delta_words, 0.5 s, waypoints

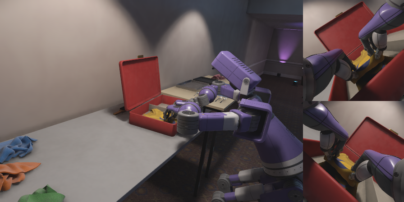R 195 526 1360, -45 89 10, -87 -46 19, 2, tips 15 35 126, 21 53 126, 4 52 128, -13 48 122. L 152 526 1277, -34 89 31, 66 46 -60, 0, tips 17 -36 125, 22 -53 126, 4 -50 127, -12 -47 122. Base. Camera 604, 3 31 95, 100 -9 0

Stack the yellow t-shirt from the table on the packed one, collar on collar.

R right 2 down 4 tipaway 0 close 2t507551470i497469483m501480489r501499500 L right 1 down 4 near 1 tipaway 0 close 1t506450469i496531484m501518489r500500500 B500500500
